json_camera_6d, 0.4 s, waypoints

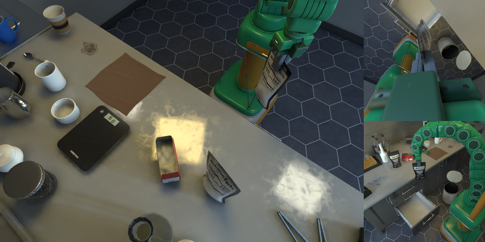R 301 -174 724, 0 48 88, -97 23 -12, 7. Camera 1674, -1 -48 -88
{"arm": {"position": [0.301, -0.174, 0.724], "rotation": [0.262, 0.846, -0.465, -0.965, 0.230, -0.124], "gripper": 0.007}}

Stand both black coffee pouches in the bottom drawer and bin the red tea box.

{"arm": {"position": [0.344, -0.129, 0.795], "rotation": [0.067, 0.878, -0.474, -0.998, 0.065, -0.022], "gripper": 0.000}}
